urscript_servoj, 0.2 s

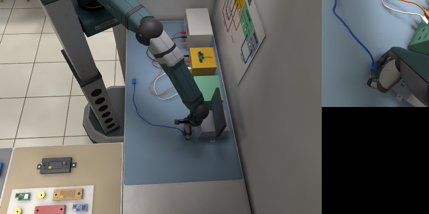R joints 77 91 43 50 -134, 159 -607 12, -34 -45 -83, 43 71 -56, 7, tips 18 31 106, 18 61 109, 6 45 63. Torso joints 848. Base. Camera -171 -873 1076, 26 39 -88, 85 -53 1
servoj([1.3526, 1.5881, 0.7561, 0.8688, -2.3378])
rq_move(236)
set_thumb([0.018, 0.031, 0.106])
set_index([0.018, 0.061, 0.109])
set_middle([0.006, 0.045, 0.063])
set_torso([0.848])
set_base([0.000, 0.000, 0.0000])

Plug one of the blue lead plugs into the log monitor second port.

servoj([1.3353, 1.5979, 0.7552, 0.8585, -2.3510])
rq_move(255)
set_thumb([0.019, 0.040, 0.102])
set_index([0.020, 0.052, 0.103])
set_base([0.000, 0.000, -0.0001])
